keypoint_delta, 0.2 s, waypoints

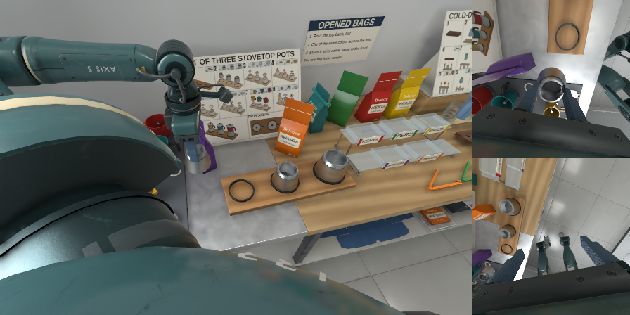R 355 162 199, 0 100 0, 71 0 -71, 110. L -101 361 366, 1 100 1, 8 1 -100, 46. Base. Head 45 47. Camera 538, 0 73 68, 100 0 0

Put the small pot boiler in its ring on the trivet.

R500500500 L554493494499499508501501488 B500500500
